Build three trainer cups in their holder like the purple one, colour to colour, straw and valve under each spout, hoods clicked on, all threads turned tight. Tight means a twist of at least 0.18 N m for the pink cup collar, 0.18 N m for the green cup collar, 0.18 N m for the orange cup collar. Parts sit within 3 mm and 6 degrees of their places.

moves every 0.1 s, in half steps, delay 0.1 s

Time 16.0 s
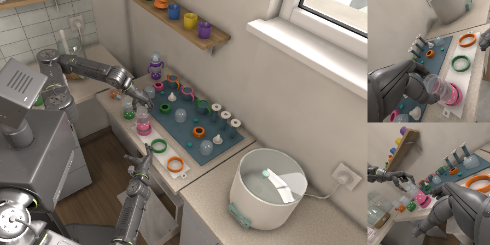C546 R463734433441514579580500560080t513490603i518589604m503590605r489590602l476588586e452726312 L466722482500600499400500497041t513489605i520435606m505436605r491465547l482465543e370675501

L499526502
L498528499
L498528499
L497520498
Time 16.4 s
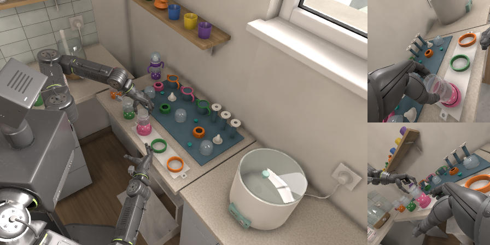C546 R463734433441514579580500560080t513490603i518589604m503590605r489590602l476588586e452726312 L466726483501600495400500497041t513489605i520435606m505436605r491465547l482465543e370676501

hold
hold
hold
hold
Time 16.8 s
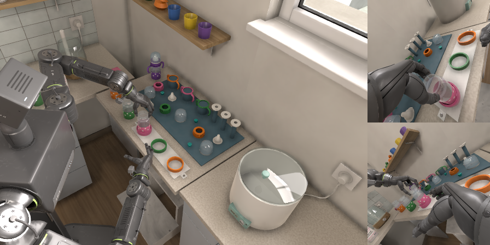C546 R463734433441514579580500560080t513490603i518589604m503590605r489590602l476588586e452726312 L466729483501600495400501497041t513489605i520435606m505436605r491465547l482465543e370675501

L498500499500502500500t501490499i499505499m500504499
Lt500501500i500501500m500501500
Li500499500m500499500
Lt500501500i500498500m500498500
Lt500501500i500497500m500497500
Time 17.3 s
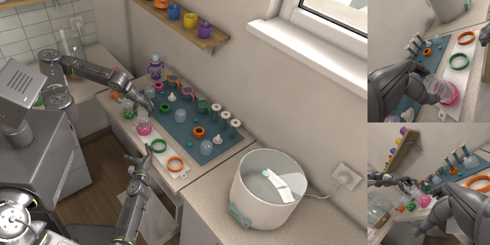C546 R463734433441514579580500560080t513490603i518589604m503590605r489590602l476588586e452726312 L466729483501600495400500498044t513491605i520434606m505435605r491465547l482465543e370675501

L500494500t500502500i500497500m500497500
L506476506t500508500i500492500m500491500r500501503l500502502
L514458514500498500500t500512500i500488500m500486500l500501502
L528456530502496501500i500489500m500487500r500501506l501502505
